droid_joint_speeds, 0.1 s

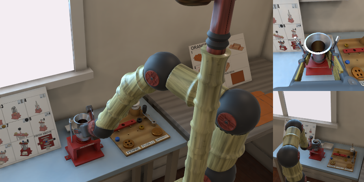R joints -9 -7 79 78 -139 26 -26, 688 21 148, 77 -18 -61, -21 -98 2, 51. Torso joints 272. Camera -304 641 1118, 61 -57 -55, -67 -74 3

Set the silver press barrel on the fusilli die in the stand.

[0.01, 0.00, 0.05, -0.02, -0.06, 0.02, 0.06, 0.69, 0.000]
